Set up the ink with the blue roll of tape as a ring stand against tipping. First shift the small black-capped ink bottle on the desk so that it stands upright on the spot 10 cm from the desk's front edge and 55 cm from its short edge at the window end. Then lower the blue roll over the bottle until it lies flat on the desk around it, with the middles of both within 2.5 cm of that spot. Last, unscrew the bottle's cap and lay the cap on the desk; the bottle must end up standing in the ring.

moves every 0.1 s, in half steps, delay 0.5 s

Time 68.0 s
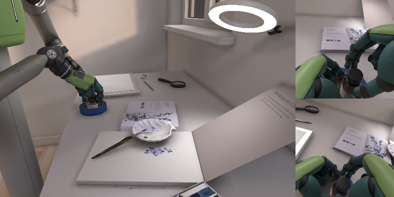C523 R439581454505594534599501483040t515520624i524574625m507574625r490540565l478540557e366559373 L438591457508570429401500489022t516479624i516429625m507455563r490457556l478458551e364542558

Rl501499501
hold
hold
Rt500504500i500496500m500495500
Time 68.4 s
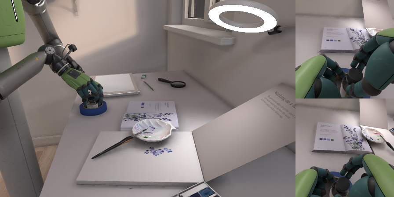C523 R438581454519594528583500445040t515520624i524574625m507574625r490540566l478540559e362562386 L438591457508570430401500489022t516479624i516429625m507455563r490457556l478458551e364542558

hold
Rt500504500i500496500m500495500
Rt500503500i500496500m500495500
Rt500503500i500496500m500495500
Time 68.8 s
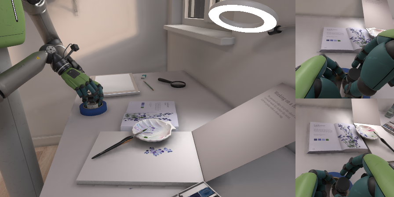C523 R438581454520594528582500442040t515520624i524574625m507574625r490540566l479539560e362562387 L438591457508570430401500489022t516479624i516429625m507455563r490457556l478458551e364542558

Rt500503500i500496500m499500500
Rt500503500i500496500
Rt500503500i500496500
Rt500504500i500501500
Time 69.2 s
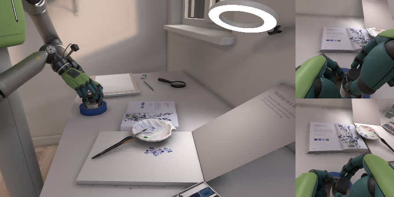C523 R438581454520594528582500442031t515523624i524570625m507569625r490540566l479539560e362562387 L438591457508570430401500489022t516479624i516429625m507455563r490457556l478458551e364542558

Rt500501500i500499500m501499500
Rt500505499i499496499m501497499r500500498l500500498
Rm500496499r500500497
R500500500500488500500t500506499i499495499l501500497
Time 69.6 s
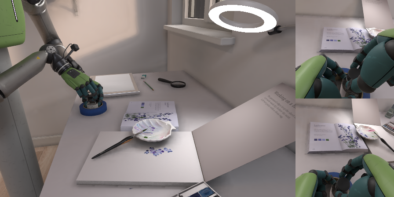C523 R438581454520594528582500442026t515526624i524566625m506569625r490540566l479539560e362562387 L438591457508570430401500489022t516479624i516429625m507455563r490457556l478458551e364541558

R502500498498470500500t500507498i499495499m500496499r500500497l501501497
R502500498498452500500t501508498r500500497
R502500498500442502500i500494499m500496499l500500498e530482421
R504500498500436502500t500510497i500494498m500495498r500500497l500500498e538472414
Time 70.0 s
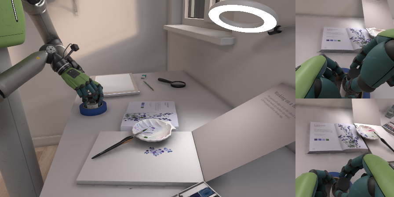C523 R438581454520594528582500442025t515528624i524566626m507568625r490540565l479539559e362562387 L438591457508570430401500489022t516479624i516429625m507455563r490457556l478458551e364541558

R504500498500430500500t500511497i499493498l500500498e544464416
R504500500502426500500t500512497m500495498r500501497l500501498e552456419
R504500500502426502500l500501498e560448427
R504500500500430502500r500501498l500501498e565444441
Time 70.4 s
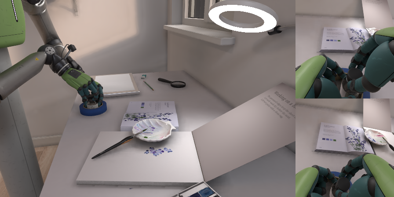C523 R438581454512594531594499466023t516528624i523566626m506567625r490540561l479540556e366559375 L438591457508570430401500489022t516479624i516429625m507455563r490457556l478458551e364541558

R504500500500434502500
R504500500502440502500
R504500502502448500500r499501499l500501499
R504500500502466500500
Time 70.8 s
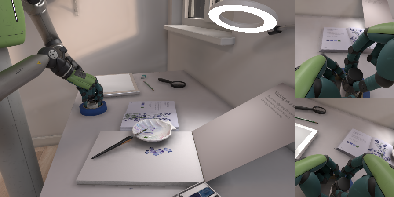C523 R439581454494594533598500519023t516528624i523565625m506567625r490540558l479540553e377550358 L438591457508570430401500489022t516479624i516429625m507455563r490457556l478458551e364542558

R502500500t500510497i500495498m500496499r499501499
Rt499508498i500496499m500497500r500502499 Lt499479495
R500500500500500500500
Rt499507498 Lt499480495
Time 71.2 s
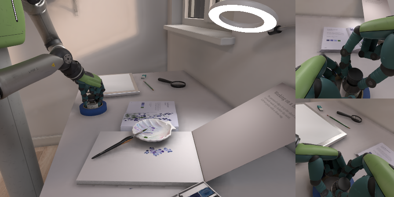C523 R439581454479594526579501562023t516528624i523565625m506567625r490541557l478541552e390539351 L438591457508571430401500489022t516479624i516429625m507455563r490457556l478458551e364542558

Rt500504499i500498499m500499499r500499500 Lt500490498i501509498
Rt501500500i500500499m500500499 L500502500t501500500i500499500
R502500500500502500500t500499500i500501500m500501500 L500500500t500501500
R502500500500506500500t500498500i500502500m500502500 L500498500t500502500i500499500
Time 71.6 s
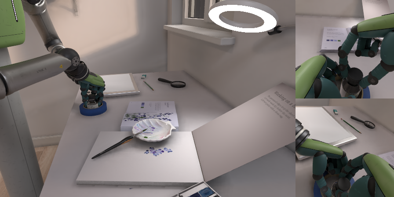C523 R439581454476594524572500570023t516528624i524565625m506567625r490543556l478542551e392538350 L438591457508570430401500488022t516479624i515429625m507455563r490457556l478458551e364542558

R502500498500518500500t500498500i500502500m500503500 L500498498t500502500i500499500
R500500498500532500500t500497500i500503500m500504500 L500498496t500503500i500498500
R496500498500546500500t499493500i500507500m500505500r500499504l500499501 L500500494i500498500
R496500500500556500500r500499503l501498505 L500500494
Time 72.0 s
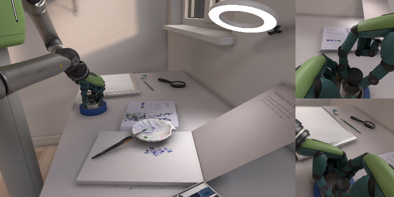C523 R439581454476594524572500570025t516527624i524566625m506568625r490542556l478542551e392538350 L438591457508571430401500488024t516480624i515428625m507455563r490457556l478458551e364541558

R496500500500562500500t499496500r500499507l500499504 L500500496
R496500500498568500500m500501500r500499505l500499503 L500500496
R496498502498572498500i499501500l501498503e446550567
R496498502500572498500r500500502l501498503e450544576
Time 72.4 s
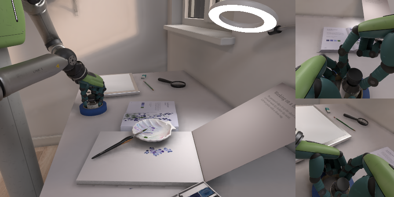C523 R440581454481594528583500556031t516524624i524568625m506571625r490542556l478542551e386543352 L438590456508571430401500489027t516483624i515426625m507455563r490457556l478458551e365542558

R496500502500570498500r500500502e456536582
R496500502498566500500r500500502l500500502e466530584
R498500502498558500500r500500502e474520579
R498500502500550500500e480514569
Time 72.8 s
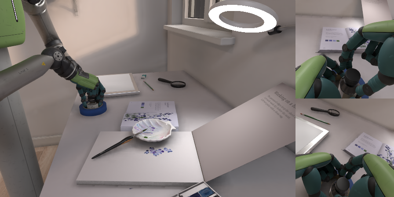C523 R439581454496594534599501510040t515519624i524574625m506574625r490540563l478540555e373554363 L438590455508571430401500489029t516484624i515424625m507455563r490457556l478458551e365542557

R498500504500536500500l500501501e489508550
R498500502498516500500
hold
R500500500
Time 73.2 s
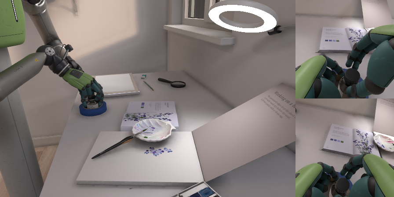C523 R439581454513594531592500460041t515519624i523574625m506574625r490540565l479538558e365561380 L438590455508571430401500489029t516484624i515424625m507455563r490457556l478458551e365542557

Ri500501500 Lt499499500m500501503r500501502l500501502
Rt500505500i500497500m500496500 L500500498t499494500i500505500m500501512r500502510l501503509
R498500500 L498500498
R496500500m500496500 Li499500500r500501507
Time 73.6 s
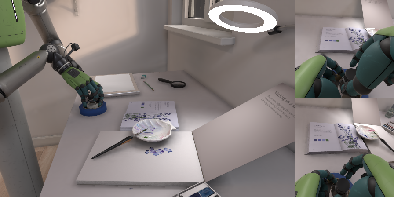C523 R439581454520594527581500442041t515519624i523574625m506574625r490540566l478539559e363561386 L438590455508571430401500489029t516484624i515424625m507455563r490457556l478458551e365542557

Rt500504500i500497500m500496500 Lt501496499i501505499m499500502
R500500500500490500500i500497500m500496500 Lt501490498i501511498m500500497r500500498l500499498
R502500500500472500500t500503500i500497500m500496500 Lt501485497i502517496r500500497l501500497
R502500498500458500500t500504500i500497500m500496500 L500502498m500500497l501500497
R502500498500452500500i500497500m500501500 Lt501489498i501512498m500500497r500500497l501500497
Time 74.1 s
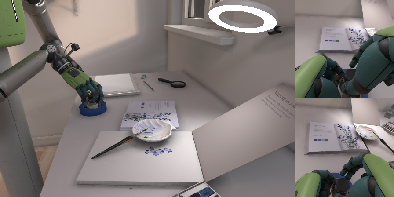C523 R438581454520594527581500442034t515523624i523572625m506571625r490540566l478539560e363562386 L438590455508571430401500489025t515481624i515426626m507457573r490460565l479462559e364542557

R504500500500446500500t500499500i500497500e530478427 L498504498i501511498m500500497r500500497
R504500500500440500500i500497500e540470422 Lt501487498i502512498m500500497l500500498
R504500498500436502500t500503499i500501500m500497499 L500504500t501486497i502514497m500500497r500499497l500500498
R502500498502434502500t500511498i500498500m500495499r500500498l501500498 Lt500484497i502516497m500500497l500500498
